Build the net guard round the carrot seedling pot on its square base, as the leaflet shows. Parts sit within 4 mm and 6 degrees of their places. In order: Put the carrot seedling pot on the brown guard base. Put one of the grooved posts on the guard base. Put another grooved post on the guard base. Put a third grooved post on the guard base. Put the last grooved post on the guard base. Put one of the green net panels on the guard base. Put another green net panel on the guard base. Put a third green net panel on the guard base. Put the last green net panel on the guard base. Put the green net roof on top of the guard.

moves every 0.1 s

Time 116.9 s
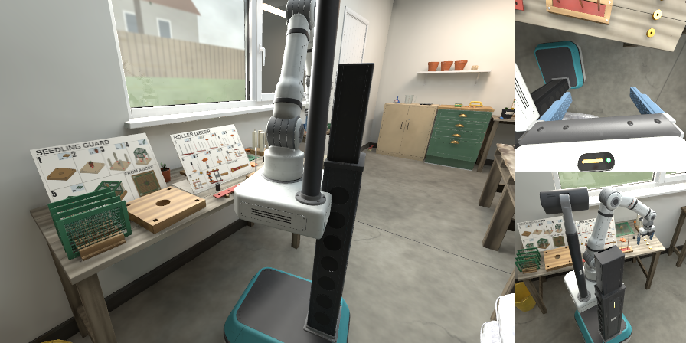C520 R572552554500600499544500590110e539441484

hold
B499500498
B497500491
B495500481
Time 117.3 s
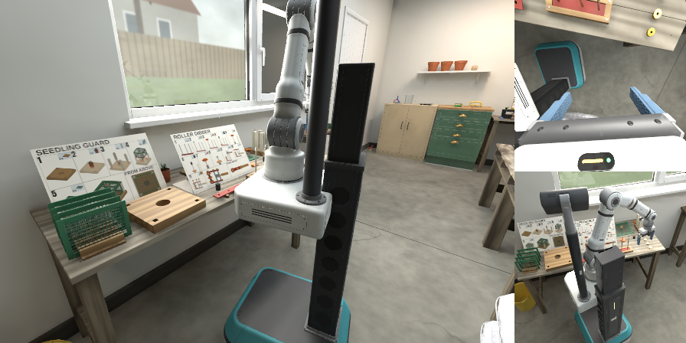C520 R573552553500600499544500590110e540441483

B492500468
R501500500 B489501455
B486501444
B484501432
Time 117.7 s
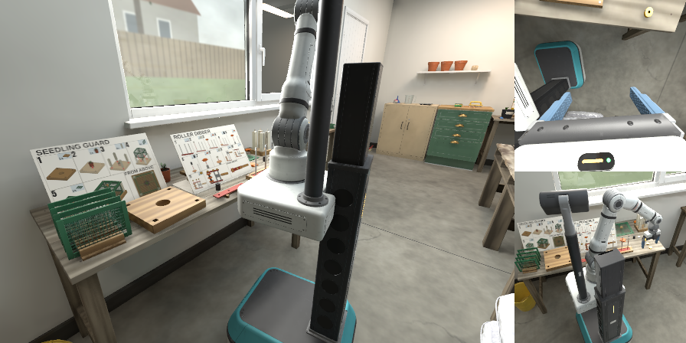C520 R584552549500600499550500586110e546441481

R501500499 B482502421
B480503412
B478504403
B477504395
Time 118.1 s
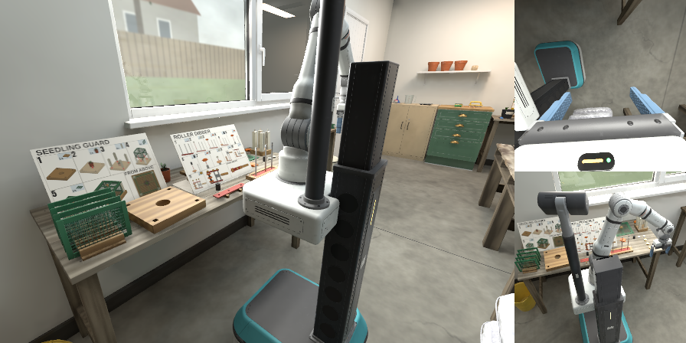C520 R608552535500600499564500577110e559441476

R501500500500501500500 B476505390
B475507387
B475508384
B475508384
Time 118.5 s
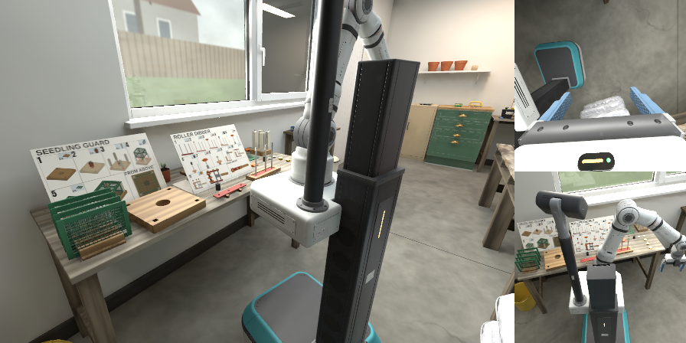C520 R642552508500600500584500554110e576441466

B473512391
B471514399
B475510408
B475513416
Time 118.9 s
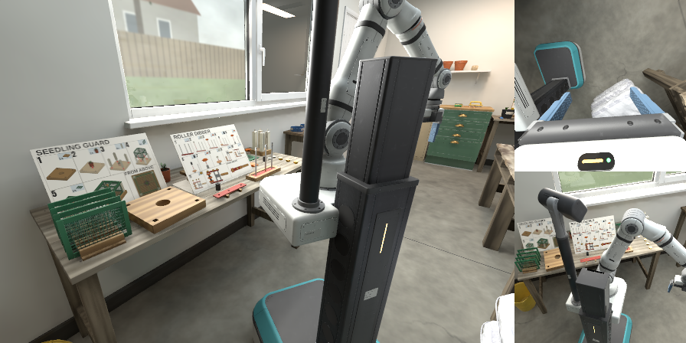C520 R666553473499600499596501529110e591441450

R498500500 B474518430
B478514433
B479516437
B479520451
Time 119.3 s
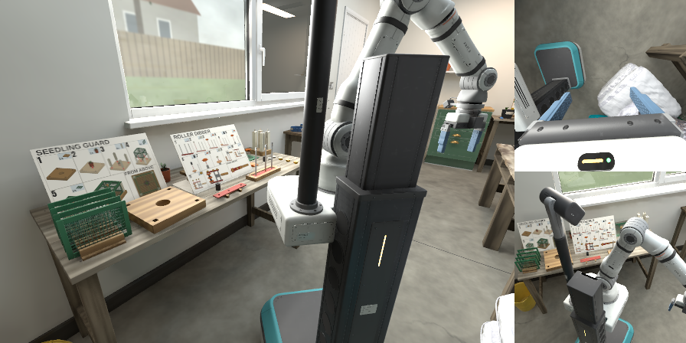C520 R675552443499600499599501510110e598442435

B484518455
R502502504 B487518462
R502502504 B489521476
R496498498500499499500 B493521483
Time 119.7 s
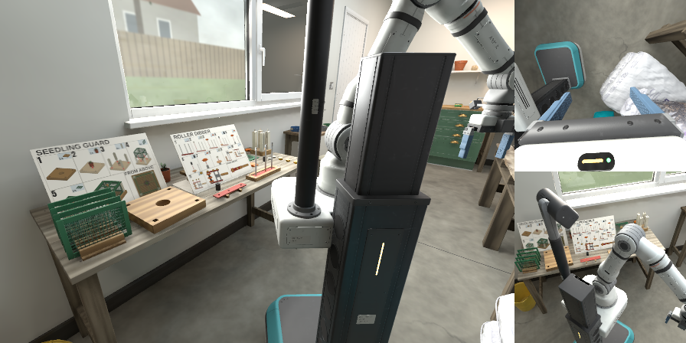C520 R678551425500600500600500499110e602441425

R501500502500499500500 B496521488
B499522495
R499499500 B505522502
B512522511
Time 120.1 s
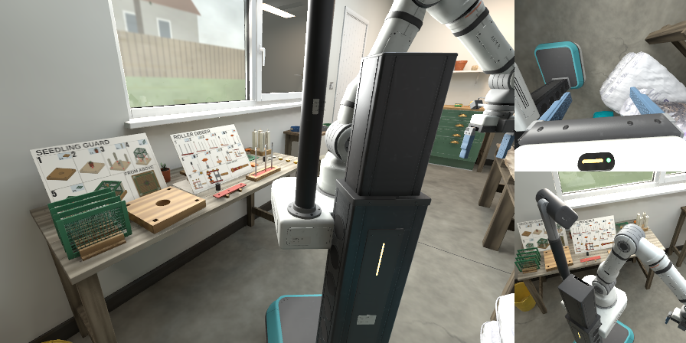C520 R678552427499600500600501502110e602441424

B520521513
B528519516
R500500500 B535519526
B541519537
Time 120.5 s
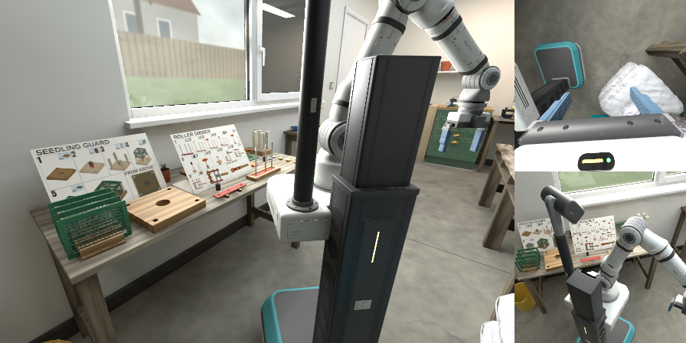C520 R676552445499600500600501509110e599441437

R499500502 B547518544
B552518554
B557517561
R499499502 B558515565
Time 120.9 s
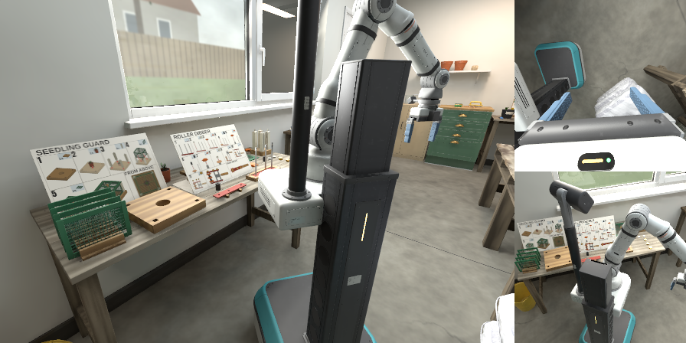C520 R664552486500600500597500524110e591441462

B560515570
B562517576
B560514574
B557512569
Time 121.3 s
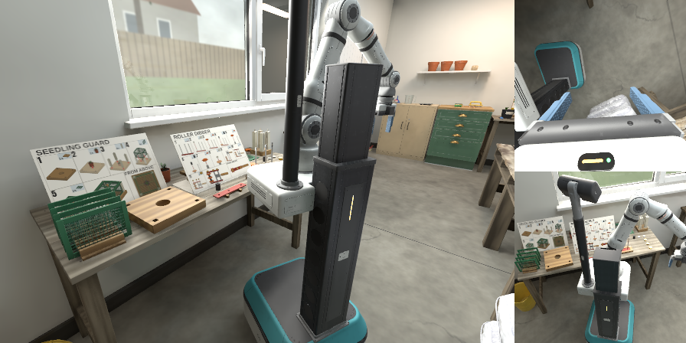C520 R645552530500600499590501544110e578441491

B557515563
B553514559
B546511552
B541513544
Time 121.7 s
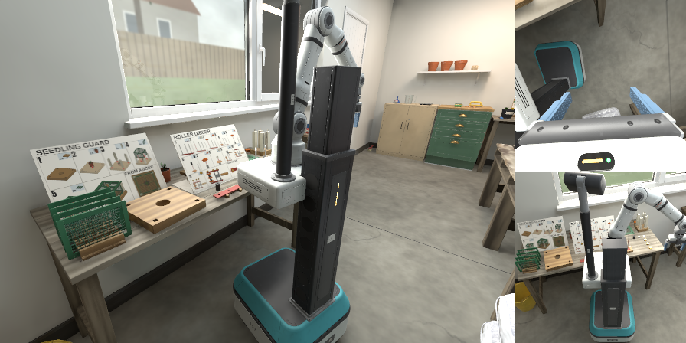C520 R622552563499600499581501558110e561441515

B535515537
B526513533
B521514523
B514516511
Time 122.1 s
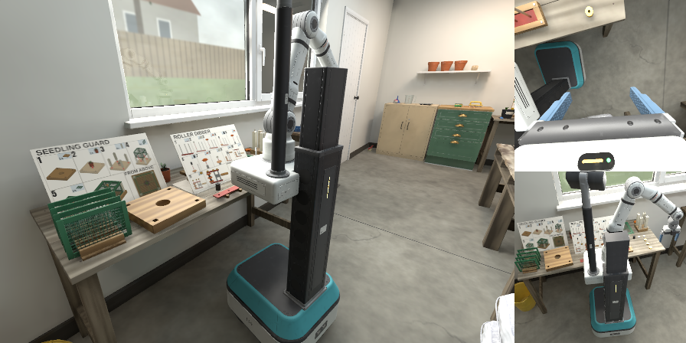C520 R605552581500600499575501566110e550441528

R499499499 B506515502
hold
hold
hold
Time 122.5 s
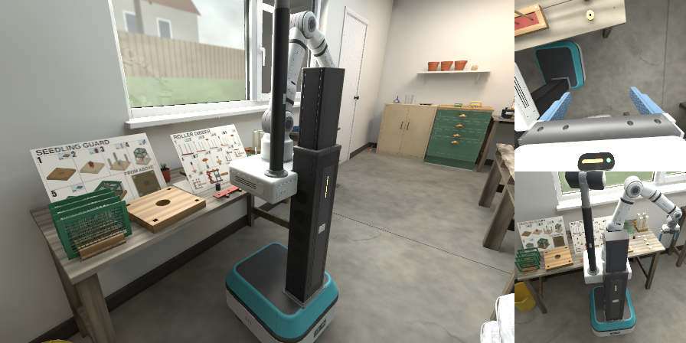C520 R605552582500600499575501566110e548441530

R499500501
hold
hold
hold
hold
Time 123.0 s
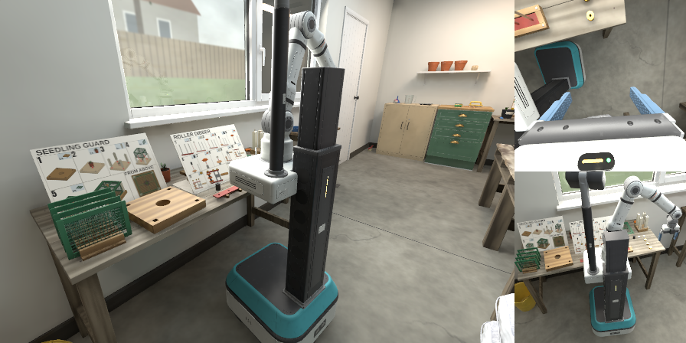C520 R605552582500600499575501566110e548441530

R492498501500500500470 B500500500
R481496504
R463491508
R449488510
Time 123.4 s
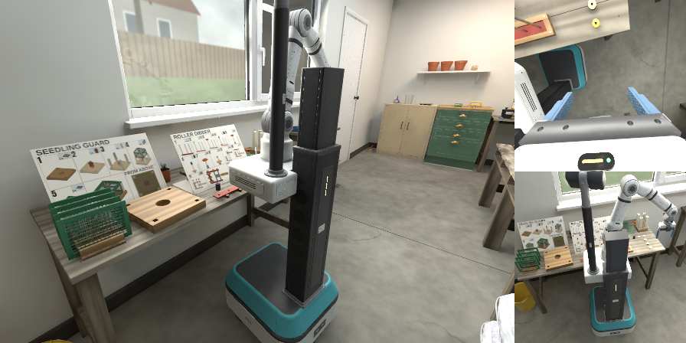C520 R595550584500600499575500566097e543440528

R438486511
R432485513
R431484513
R431484513
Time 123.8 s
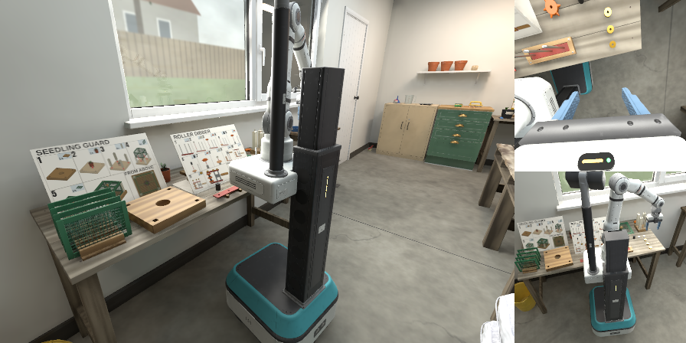C520 R567543588501600499575500566080e531437519

R431485513
R430486513
R430488512
R429488511
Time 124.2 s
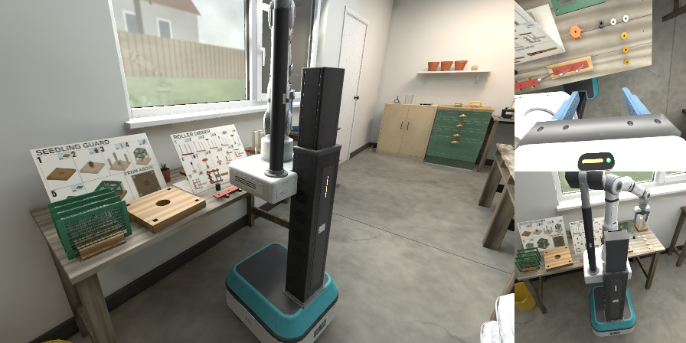C520 R539538592501600499575500566080e525436511

R429490510500498502500
R429491510501495502500
R429493509501491502500
R428494508501487503500
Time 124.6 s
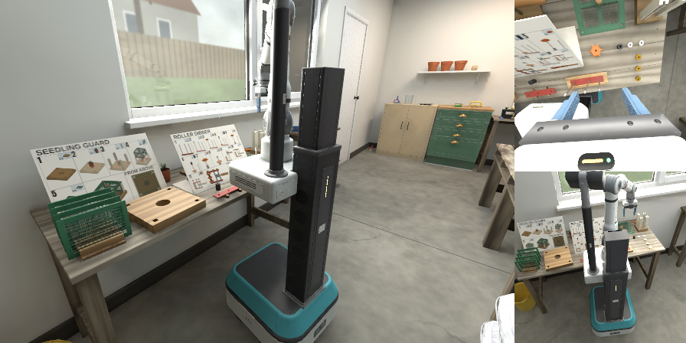C520 R510535595500600500569499573080e524436511

R427496507501483503500
R427498505502481504500
R427501504502481504500
R427502502501481504500
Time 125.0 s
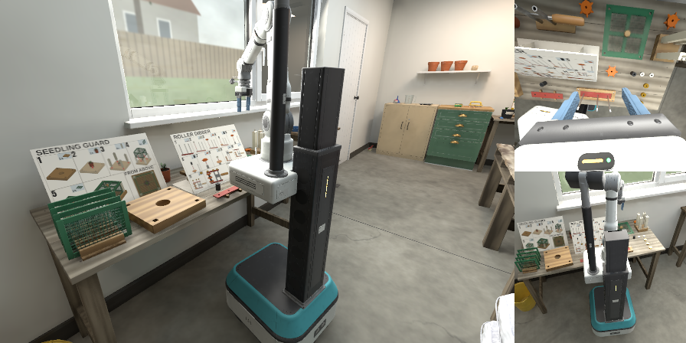C520 R481534595496600502548500588080e520437517

R427505501501481503500
R427508499501480503500
R428512496501480504500
R429516492501481504500
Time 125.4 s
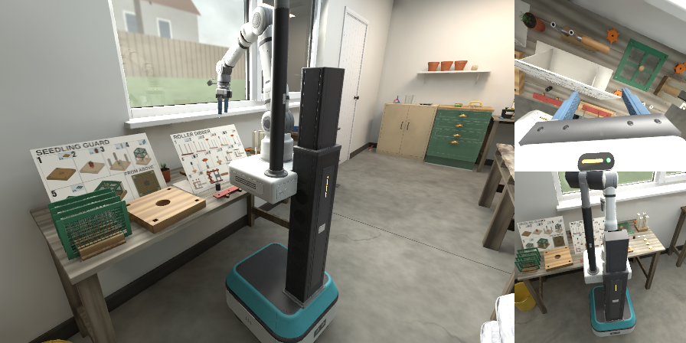C520 R452538593492600501522500597080e510439526

R431521487501481504500
R433524483500481504500
R437528479500481503500
R440532475500480503500
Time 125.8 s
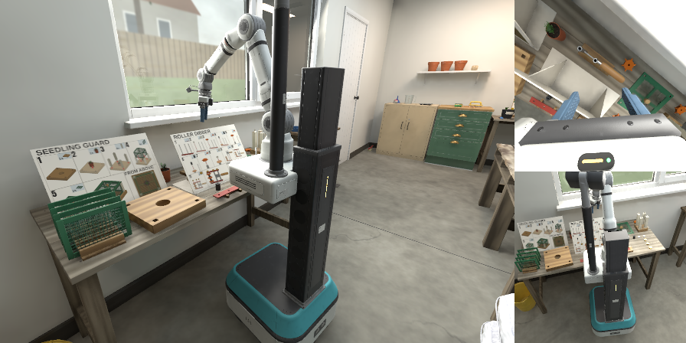C520 R426548585489599499496500600080e496443532

R444536471500480504500
R447538468500481504500
R451540465499481504500
R453542463499480503500
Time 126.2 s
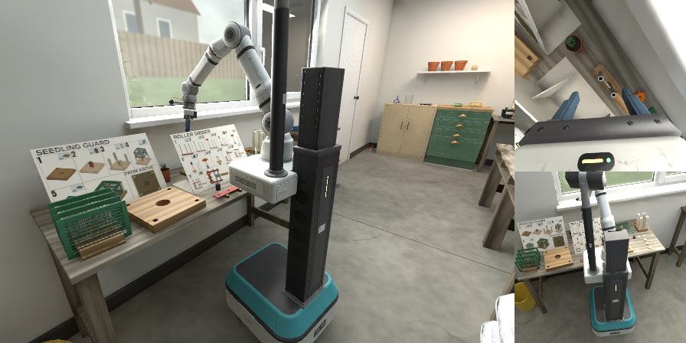C520 R405564571485599495469501595080e481450535

R457544461499481503500
R460545460499482503500
R465543461499485503500
R470540464499489503500
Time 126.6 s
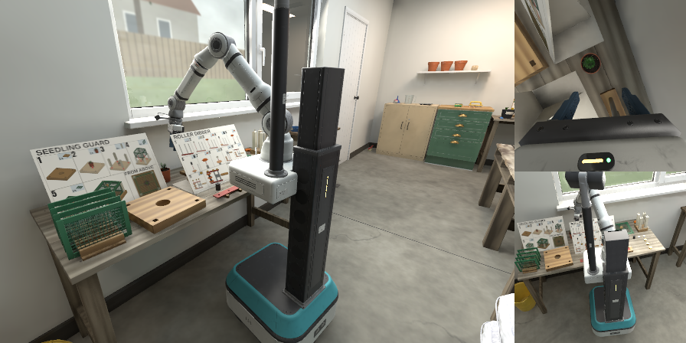C520 R390581554484598490448501585080e465460533

R476534469500493502500
R481527476500496501500
R487518484
R492511490
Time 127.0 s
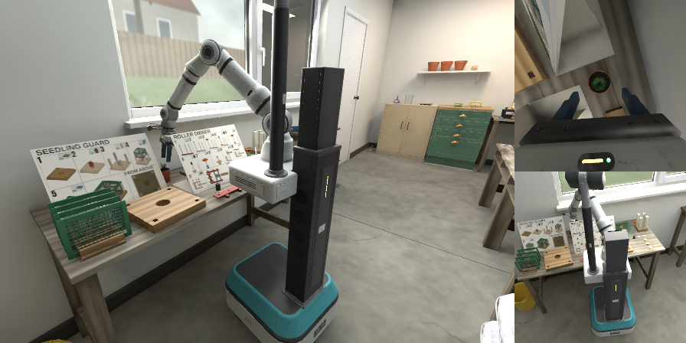C520 R384591545484598489444500583080e456467531

hold
R499501499
R500500500
hold
hold
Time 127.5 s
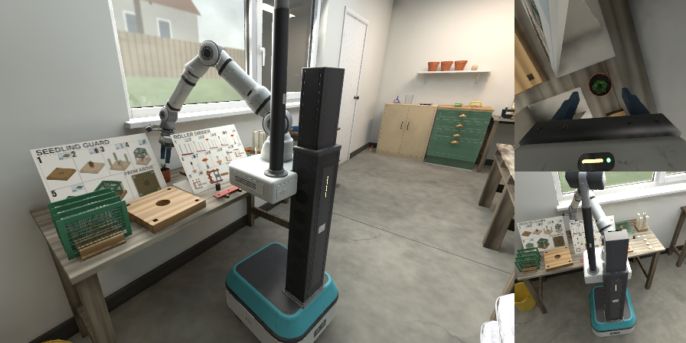C520 R383592544484598489444500583080e455468530

R499505499
R497512498
R495524496
R494533496
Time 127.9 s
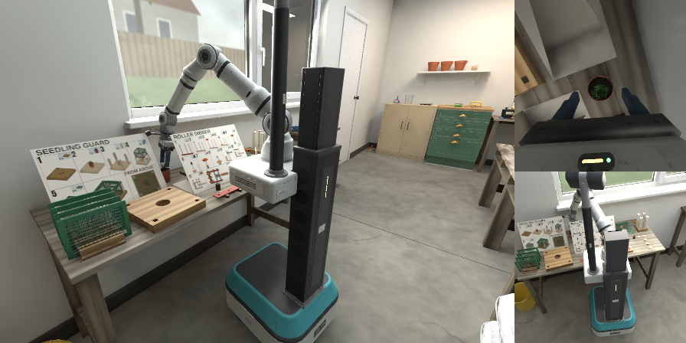C520 R382599543484598489444500583080e452471530

R494534496
R495528497
R497519498
R498512499500500500474
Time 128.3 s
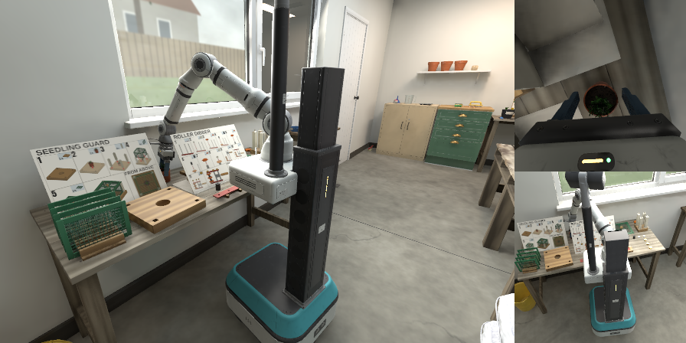C520 R380609542484598489444500583080e446479531

R499506500
hold
R500500500
hold
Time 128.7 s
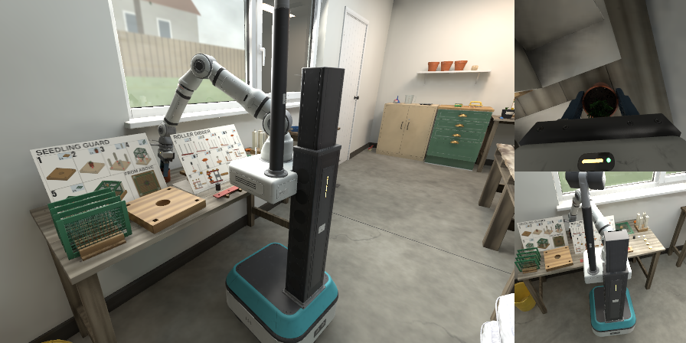C520 R380611542484598489444500583057e445480531

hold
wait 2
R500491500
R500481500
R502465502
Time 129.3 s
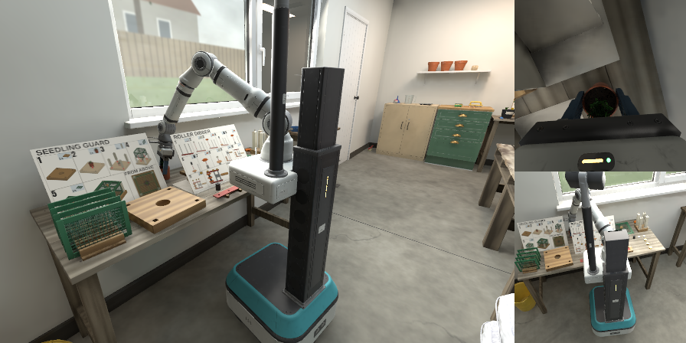C520 R380606542484598489444500583057e446478531

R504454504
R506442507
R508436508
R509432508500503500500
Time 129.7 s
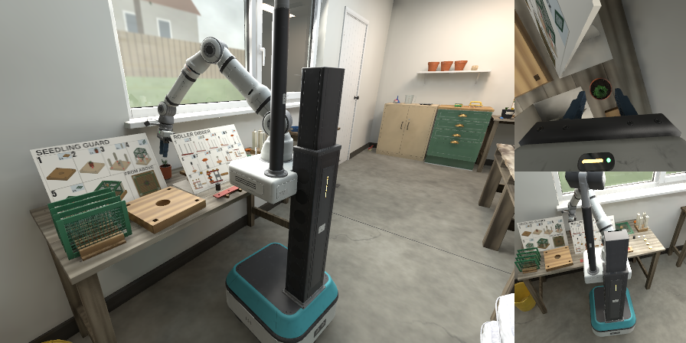C520 R382585545483598489444500583054e457465529

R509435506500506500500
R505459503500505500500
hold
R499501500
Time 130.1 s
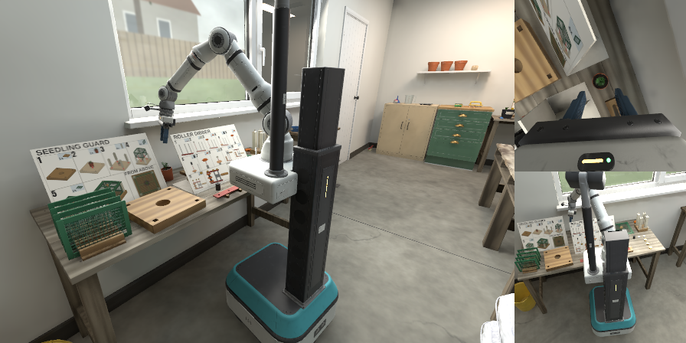C520 R384568546483598490449500586054e467457527

hold
hold
R500501500500500500526
R501509500501500499500
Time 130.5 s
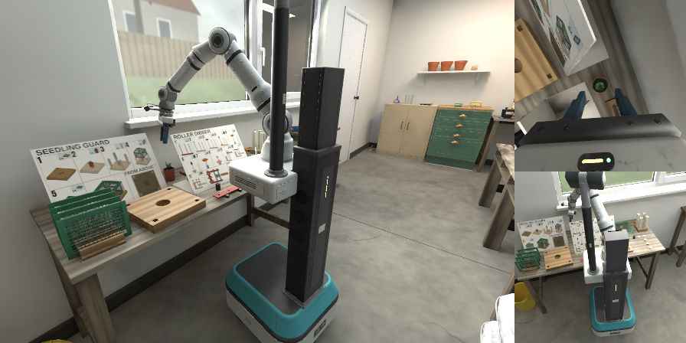C520 R384568546483598490449500586055e466457527

R502519499502500497500
R503534499503500493500
R503545500505500490500
R503546501506500490500
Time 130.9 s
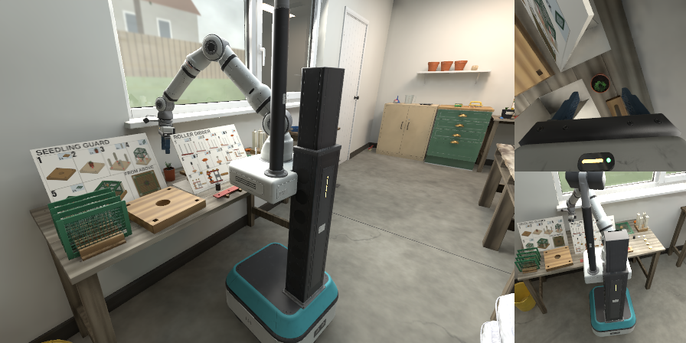C520 R385580546491599494449500586080e459463528

R503539500505500491500
R502526501503500494500
R501516500
R501507500
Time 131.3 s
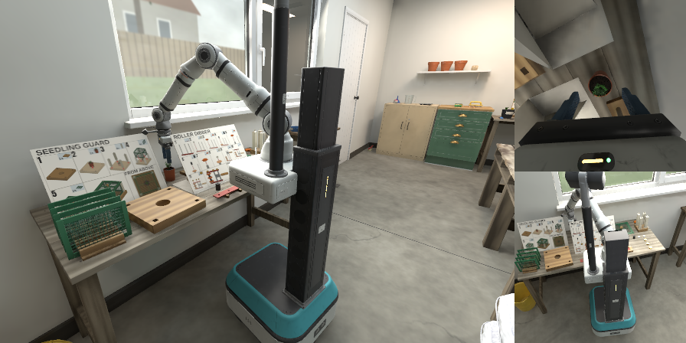C520 R386593547500600500449500586080e452470528

hold
hold
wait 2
R500505500
R501513500
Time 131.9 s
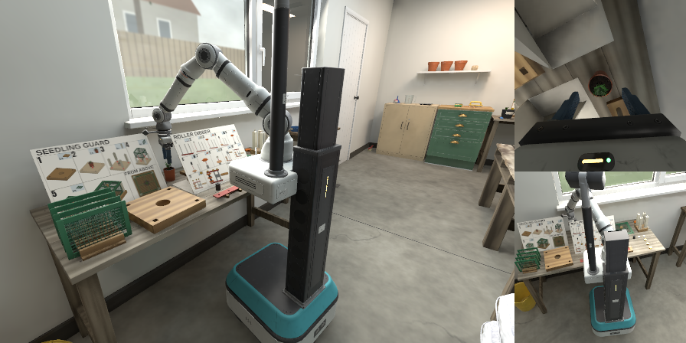C520 R386593547500600500449500586080e451471528

R501524500
R501531500
R500531500
R500527500
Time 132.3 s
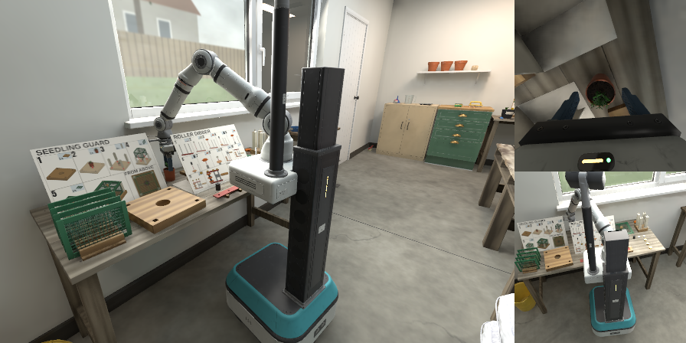C520 R386605547500600499449500586080e447477529

R500519500
R500512500501500500470
hold
R500502500
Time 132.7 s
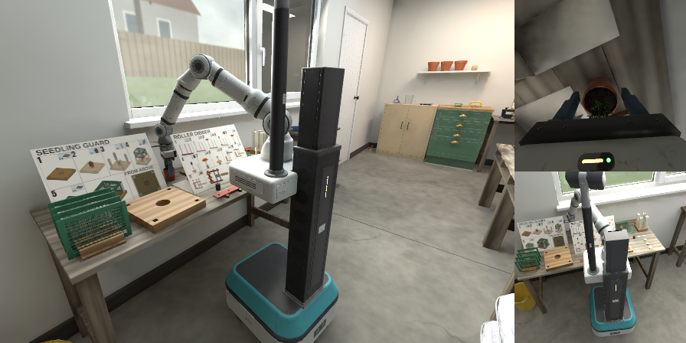C520 R386611547500600500449500586073e444481530

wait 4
R500500500500500500492
hold
hold
R500491500
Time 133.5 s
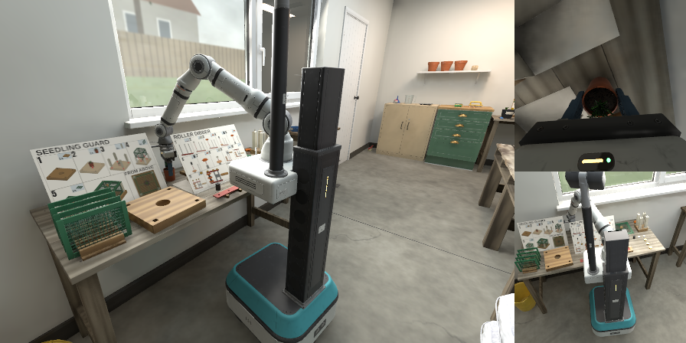C520 R386611547500600500449500586057e444481530

R500481500
R500462500
R501448501
R501436503
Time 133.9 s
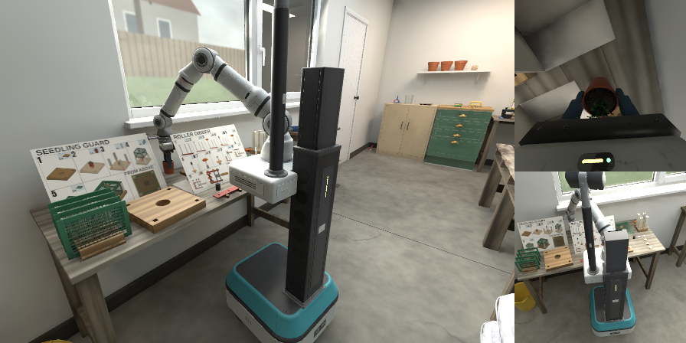C520 R386597547500600500449499586057e450473528

R502432503
R502430501499502500500
R501430496499503500500
R499434484500506500500
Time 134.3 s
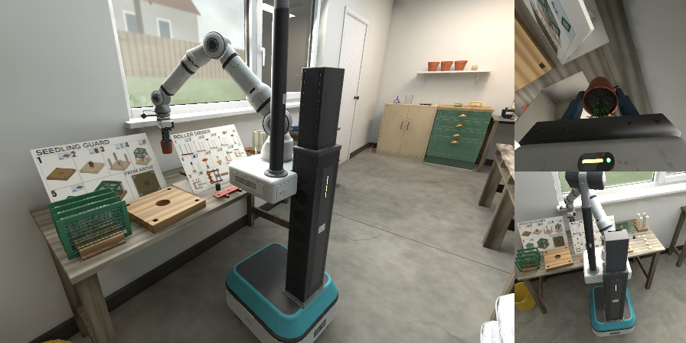C520 R387569547499600500451500587057e462460525

R497440470500508499500
R495453454500509499500
R493466443500510500500
R492482435500510500500
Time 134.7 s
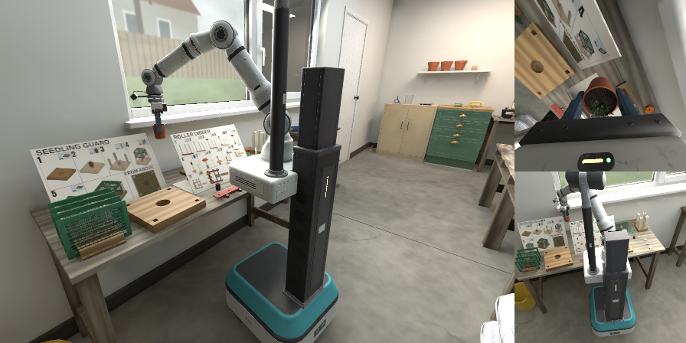C520 R386549530500600501462499592057e470453516

R493493432499510500500
R497506431499510500500
R503515433499510500500
R510526436499510500500
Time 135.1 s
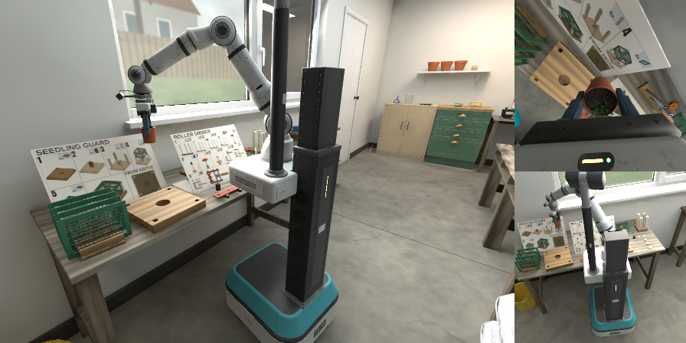C520 R385550503500600501476499597057e470452505

R515534442499510500500
R520541448499510500500
R524546454499510500500
R527550459499510500500
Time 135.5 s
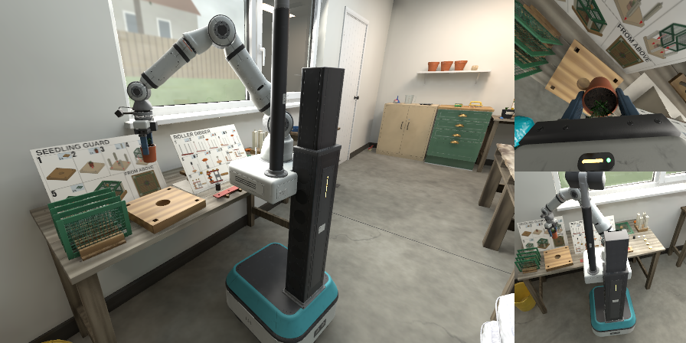C520 R393566481500600500490500599057e469454496

R528551464500508500500
R525551470500505500500
R521548476500503500500
R514542483
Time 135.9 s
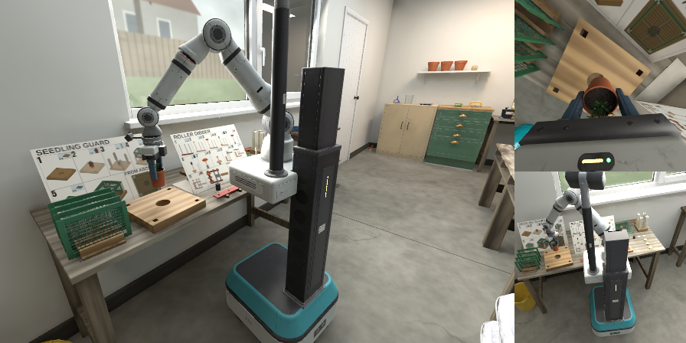C520 R404587468500600501498499600057e464459487

R509535490
R505524495
R502515498
R500506499
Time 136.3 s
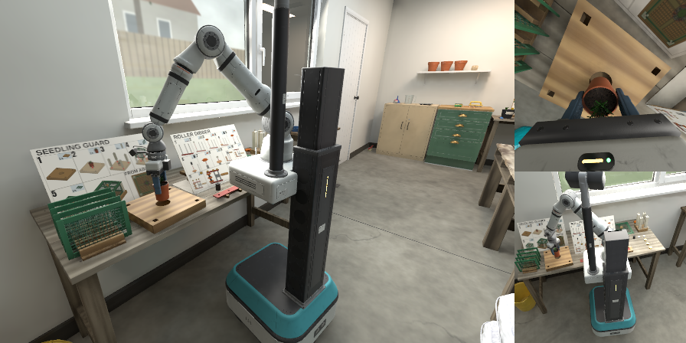C520 R407598466500600500499500600057e459464484

hold
hold
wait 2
R500501501
R500503501
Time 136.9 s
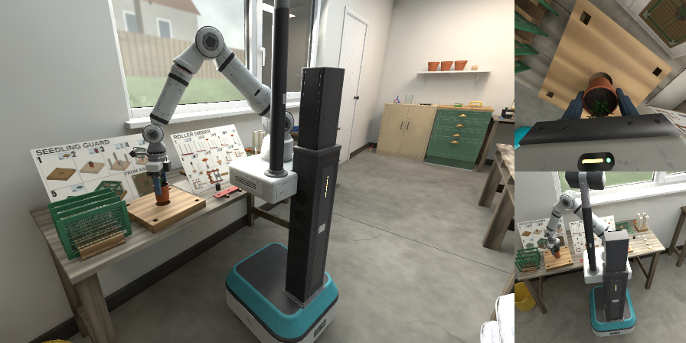C520 R407599466500600500499500600057e459465484

R499505501
R499505501
R499505501
R500506501
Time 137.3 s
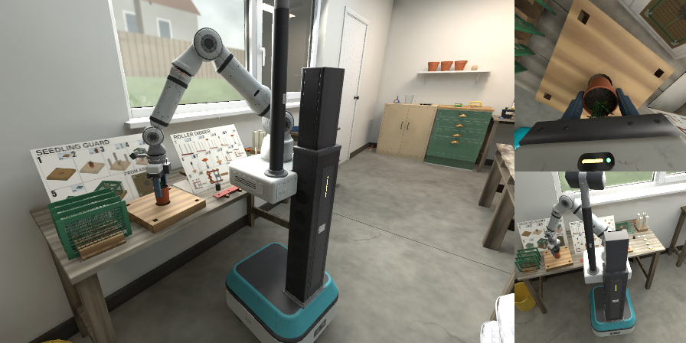C520 R406601466500600500499500600057e457466483

R500506500
R500506500
R500505500
R500505500
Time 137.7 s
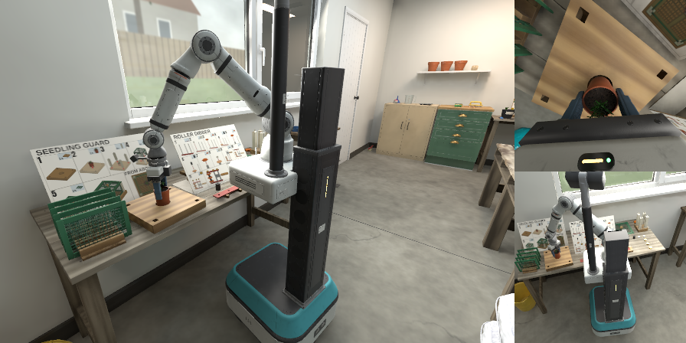C520 R406604466500600500499500600057e456468483

R500505500
R500506500
R500506500
R500506500
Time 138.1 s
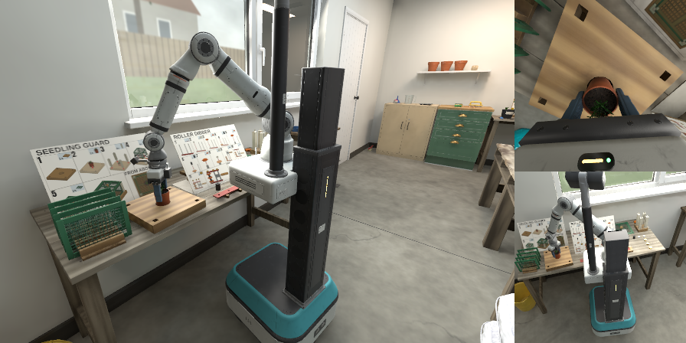C520 R406606466500600500499500600057e454469482

R500505500
R501505500
R500505500
R500506500
